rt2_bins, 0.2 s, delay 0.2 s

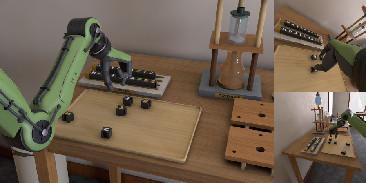R 542 -254 94, -1 -6 -100, 96 -27 1, 18, tips 15 24 124, 15 71 126, 6 44 74, -10 40 66. Base. Camera -245 -778 596, 76 44 -49, 50 -87 0

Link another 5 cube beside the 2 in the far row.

0 123 129 128 131 126 123 206 128 128 128 128 128 128 128 128 128 128 128 128 128 128 128
